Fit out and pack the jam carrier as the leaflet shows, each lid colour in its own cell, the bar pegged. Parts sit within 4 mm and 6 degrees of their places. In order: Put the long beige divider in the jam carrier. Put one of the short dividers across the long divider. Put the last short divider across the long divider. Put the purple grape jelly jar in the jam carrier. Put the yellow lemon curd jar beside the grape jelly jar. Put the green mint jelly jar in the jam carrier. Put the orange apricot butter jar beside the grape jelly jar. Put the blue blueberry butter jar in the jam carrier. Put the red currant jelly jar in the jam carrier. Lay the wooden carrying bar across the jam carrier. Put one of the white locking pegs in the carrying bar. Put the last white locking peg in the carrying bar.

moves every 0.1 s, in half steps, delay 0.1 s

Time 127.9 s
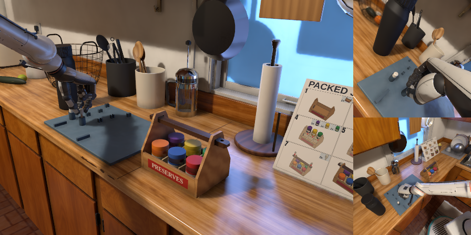C522 R408601522506600505545493589004t523555675i533576676m508584678r486557590l470556581e361493400

R516398486t501527489i498490496m499481491r500501496l500501497
R527400477t501529488i498490496m499480491r500501496l500501497
R545410467t500526490i498493497r500501496l500501497
R559422456t500524490i498494497m500481491r500501496l500501497
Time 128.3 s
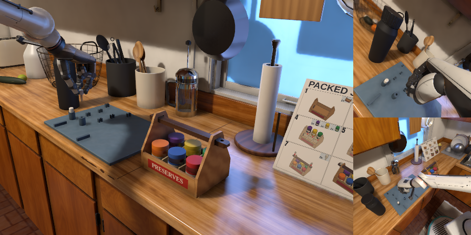C522 R411580520506600505545493589001t523556675i533574676m507584678r486558585l470558576e359490392

R571444449t500522492i498495498m500483493l500501497
R578460444t499519492m501484493r499502498
R585476440t499518493i499496498m501485493r499502498
R589486439500500500500t499517493i499496498
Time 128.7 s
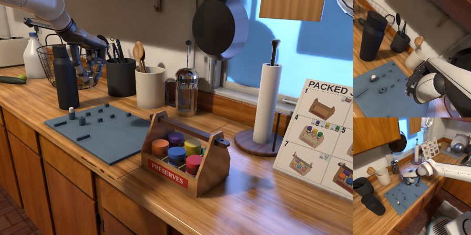C522 R426567509505600505545493589002t523556675i533575676m508585679r486559581l469559573e359489387

R588496437t498516494i499497499r500502499
R588498437
R585498436t498518494i499496499
R586498438
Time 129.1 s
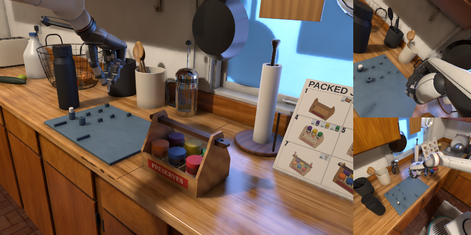C522 R445565496505600505545493589003t523556675i533574676m509585679r486561580l469559572e362489385

R588500437
R588500437t499517494i499498499
R584498439t498515494i499499499m499485493
R584498437t498514495
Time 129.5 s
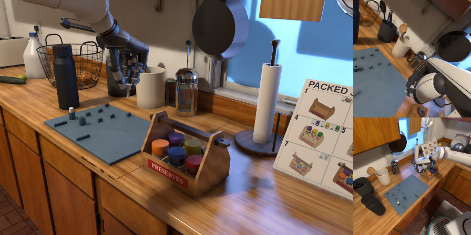C522 R464565483505600506544493589003t522556676i533574676m509586679r486561580l469559572e369491386

R583502439t498513495
R574506445t498514495
R551520462t498516494m500483492
R524528481i499498499m499482491
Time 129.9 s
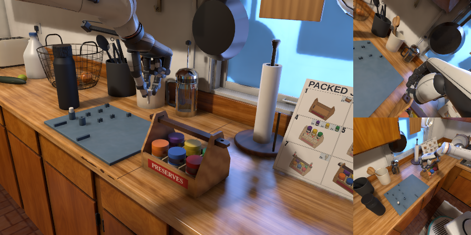C522 R482566470504600506545493589003t522556676i533574676m508585679r486561580l469559572e378493386

R504520494t499517494m499483492
Rt498514495i500499500m500485493
R497498499t498510497i500501501m500484493
Rt498511496
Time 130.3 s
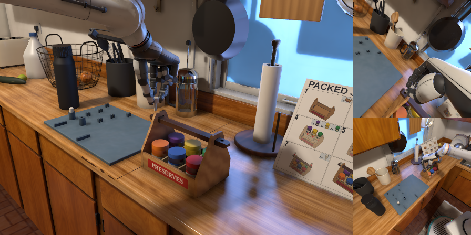C522 R485570468505600505545493589003t522556675i533575676m508585679r486561580l469559572e380494387

Rm500485493
Rt497511496
R498498496
R499504494502500499500t497510496i500501500m499488494
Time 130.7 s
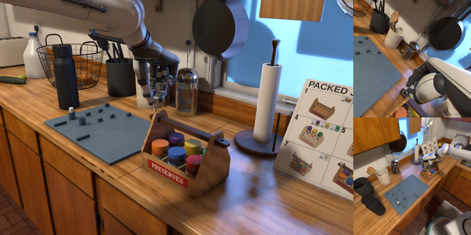C522 R485570468505600505545493589004t522554676i533575677m509585678r486561580l469559572e380494387

R500510491504500500500
R501514493504500500500m499486493
R500514496t498513496i500499500m500486493
R498516496502500499500t498516495i500498499m500485493
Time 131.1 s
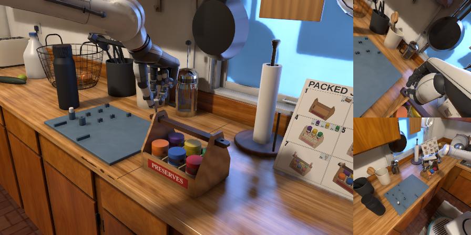C522 R485573467505600507545491589005t522553676i533576676m508584678r486561580l469559572e380494386

R497514497t498518494i499497499
R498518496
R499522498t498517494i499498499
R499522498t498516494
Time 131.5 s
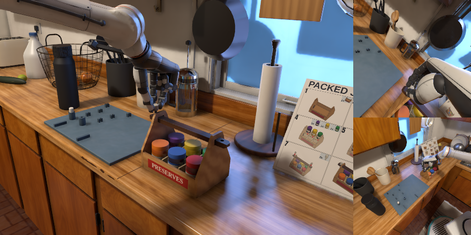C522 R485576467505600508545490589005t522553676i533576676m509584678r486561580l469559572e380494386

R499518498
hold
hold
Rt499520493i499497499m499483492
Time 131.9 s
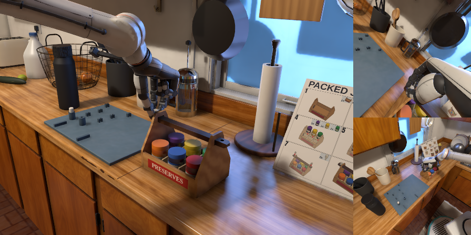C522 R485580467505600508545490589005t522553676i533576676m509584678r486561580l469559572e381495387

Rt499519493m499484492
Rt499515495m499487494
Rt500505499i500499500m500495499
R497498499t500499500i500501500m500501500
Rt500499500i500502500
Rt500498500i500502500m500502500
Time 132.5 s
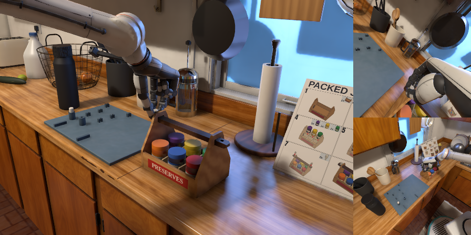C522 R485580467505600508545490589008t522552676i533577676m509585678r486561580l469559572e381495387

Rt500498500i500502500m500502500
R498494496t500494500i500508500m500506500r500499502l500499502
R498472496t500492500i500513501m500509500r500500505
R494448501i501511501m500505500r500497508l501497507
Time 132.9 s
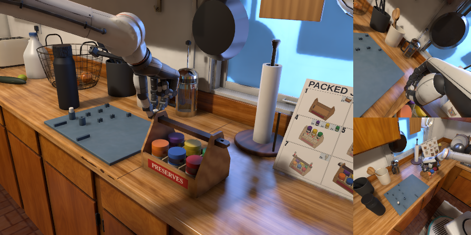C522 R485580467505600508545491589017t522547676i533582676m509589678r486561581l469559573e381495387

R470442520500504500500i501506501m500501500r500498505l501498504
R443454539498510501500m500498500r500496506l501497505
R423474554498514501500r500498505l501498504
R415490560500514500500
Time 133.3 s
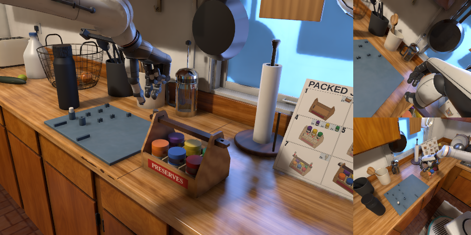C522 R477569473505600507549491587028t522542676i534591678m509592678r486557589l469555579e375492386

R411498561501514502500r500500503l501500503
R413498560501516502500r500501502
R411498561500516500500l500501502
R409498562500514500500
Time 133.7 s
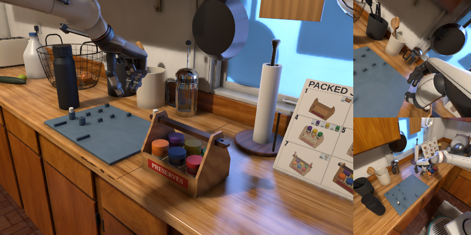C522 R459569487505600507559492580028t522542676i534591678m509591678r486557593l470554583e365490385

R413496560501514502500l500501501
R413496560502514504500
R413500560501516502500
R411500561501516502500
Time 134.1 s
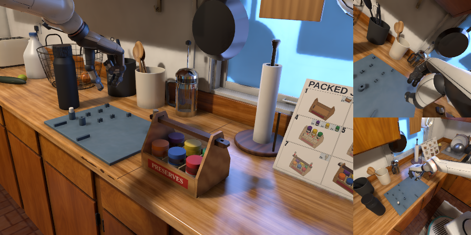C522 R440569501505600506568492573028t522542676i534591678m509591678r486557594l470555584e360489385

R411498561501514502500
R415498560501514502500
R414500562501514502500
R413506560499514503500
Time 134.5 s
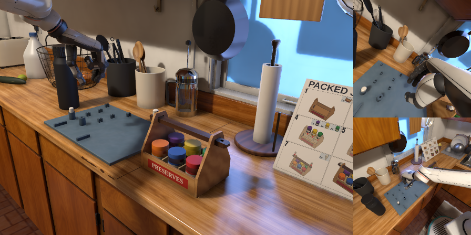C522 R421569515506600505576492564028t522542676i534591678m509591678r486557594l470555584e358490390

R417518559499514503500
R421534555501514502500
R432556548501512502500
R443572539501508502500
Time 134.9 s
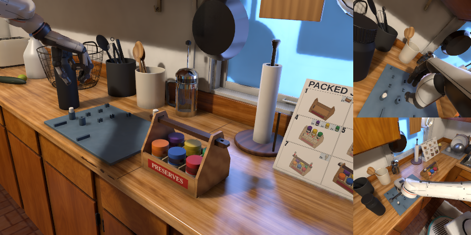C522 R403575528506600504583493555028t522542676i534591678m509591678r486557594l470555584e356493401

R461586526501506502500
R478586514
R491570504
R497548497503500501500
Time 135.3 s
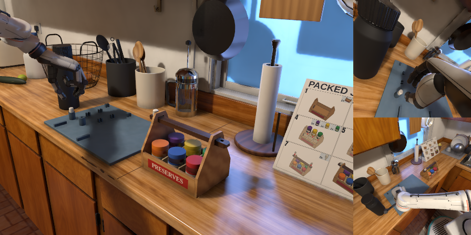C522 R396593533505600504585494552028t522542676i534591678m509591678r486557594l470555584e355497411

R498522496
hold
R501496497
R501498497
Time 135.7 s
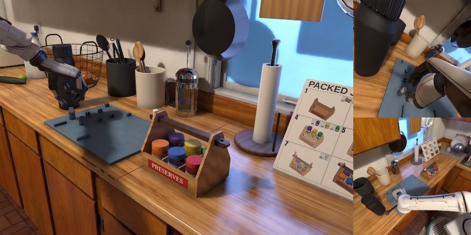C522 R396598533505600505585493552028t522542676i534591678m509591678r486557594l470555584e355498413

hold
hold
R497516499
R496534500
R497538499
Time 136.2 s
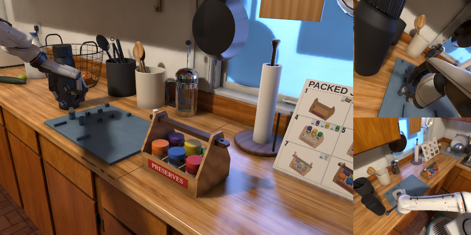C522 R395600534505600505585493552028t522542676i534591678m509591678r486557594l470555584e355498413

R499530498
R501516497
hold
hold
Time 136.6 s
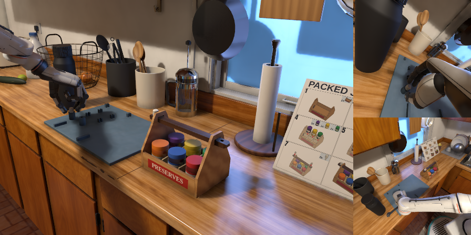C522 R395606534505600505585493552028t522542676i534591678m509591678r486557594l470555584e355500416

hold
Rt500504500i500496500m500495500
R499500498
Rm500495500
Rt500503500i500496500m500495500
Rt499503500m500495500
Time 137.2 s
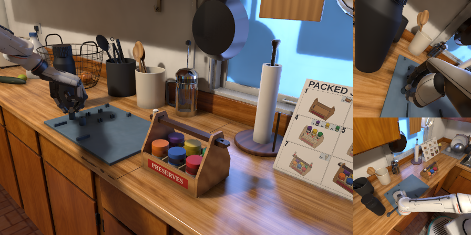C522 R395606534505600505585493552020t522546676i534587678m509587678r486557594l470555584e355500416

Rt499503500i500496500m500495500
Rt500503500i500496500m500496500
R500494496t500503500i500501500
R500470496t500501500
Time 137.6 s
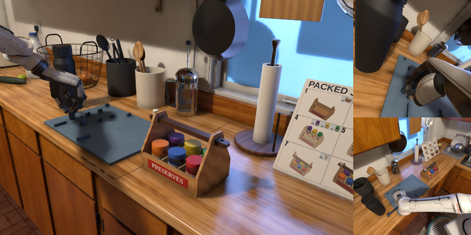C522 R395606534505600505585493552012t521549676i534584678m509581678r486557594l470555584e355500416

R500442496t501510497i498494498m499495498r500500498l500500499
R502412495t502522492i498487496m499490495r500500496l501500496
R505400491t503524491i498485495m499489494r500500496l501501496
R516392486i497484495r500500496l501501496
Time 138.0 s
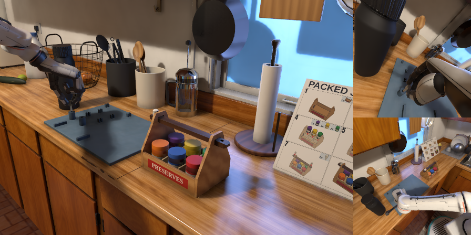C522 R396595533505600505585493552005t521553675i534585678m508575676r486557592l470555583e355497412

R527396477t505522492i496482494m500495498r500500496l501501496
R540406467t506524491i496480493m500495498r500500496
R555414456t507525490i496479492m500494497r500501496l500501497
R565432445t506523492i496479493m499494498r499501496l500501497
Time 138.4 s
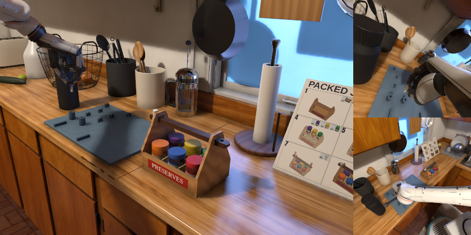C522 R401573529505600505585493552000t519556675i534585679m508570674r486557586l470557578e355494403

R575448438t506520493i496482494m499496498r499501496l500501497
R582468433t506518494i496483495m500497499r499501496l500501497
R586480431t506515495i496485495m500499499
R586490431t506511496i497486495m501500500r500502498l500501498
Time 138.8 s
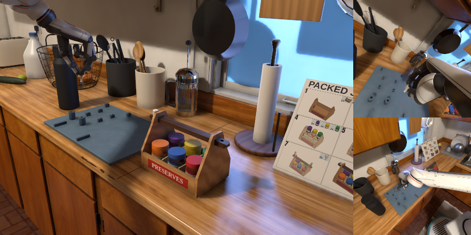C522 R417562517505600505585493552000t519556675i535585679m508570674r486558582l469558574e357490393

R585494430t506509498i497488496m500501501
R585498430t505507498m500502501r500502499
R585498430i497489497
R587498429t504508498i498490497m500502501
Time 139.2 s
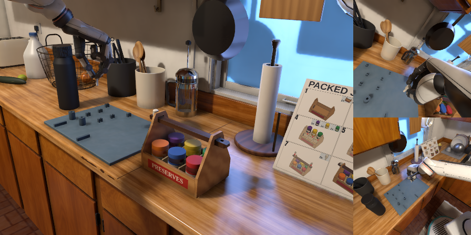C522 R435561502504600505585494552003t521553676i534584679m508571675r486560580l469559572e358489386

R586496431
R585498430t503508498
R585500430t503508498
R587498429t503507498m500501500
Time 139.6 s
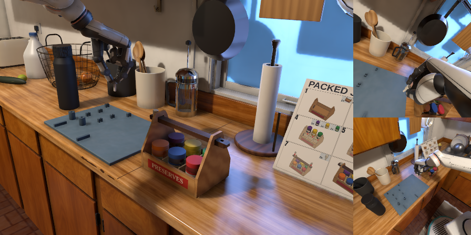C522 R454561487504600505585494552005t522552676i534584679m508573676r486561580l469559572e359489383

R587496429i499491497
R585498430t502506498
R585498430t502507498
R587498429t502509497i498491497
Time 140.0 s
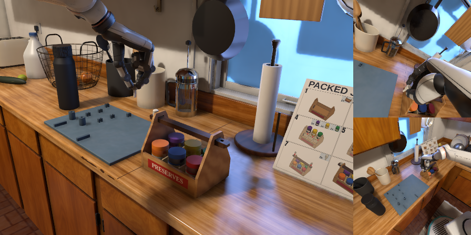C522 R473561472504600505585494552005t522552676i535583679m508574676r486561580l469559572e364489383

R587498429t503511497m500499500
R586500431i497490497
R584498432t503512496m500498499
R583498430
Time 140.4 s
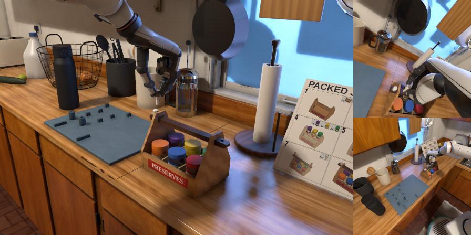C522 R492561457504600505585494552005t522552676i534583679m508573676r486561580l469559572e372491384

R585498430t503510497
R583498430i498489496
R583498430
R583498430
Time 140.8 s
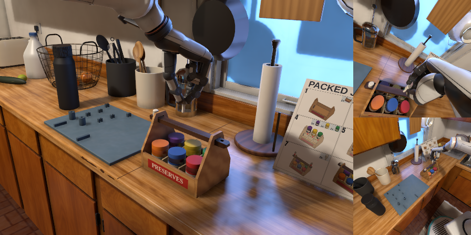C522 R511561442504600505585494552004t522553676i534584679m508572675r486561580l469559572e384495383

R584502432
R575518438
R564536447500502496500t503511497i498488496
R536544469
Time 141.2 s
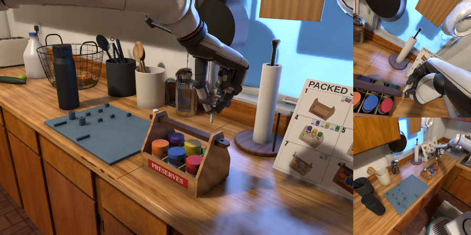C522 R529562427504600505585494552004t521553676i534584679m508572675r486561580l469559572e399503382

R512540488
R501522497
R497506499t503508498i498490497m500501501
Rt502504499i498492498m500503502
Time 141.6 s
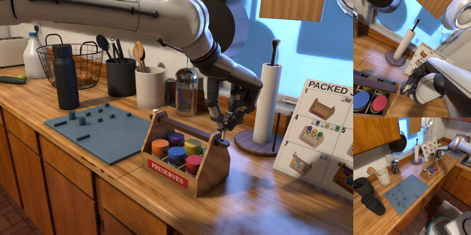C522 R534571423505600505585493551004t521553676i534583679m508572675r486561580l469559572e403506381

Rt502503499i498494498r500500501l500500501
Rm500503501l501499502
Rt501504499i499495498r500499502
Rt501506499r500499502l501499502
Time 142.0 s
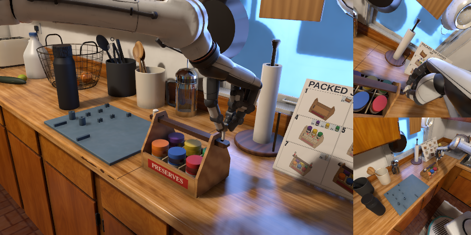C522 R534571423505600505586493551007t521550677i534583679m508575677r486560580l469559573e402505381

Rt501507498i499494498m500499499
R498498501t502508498r499501499l500501500
Rt502507498m500499500l500501499
Rr500501498
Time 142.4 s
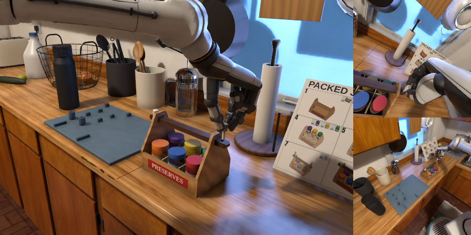C522 R534571423506600505586493551006t521551676i534583678m508575676r486560582l469558575e402505381

R497498499t502507498r500501498l501500499
hold
hold
R496500506496500502500
R496504511495500502500
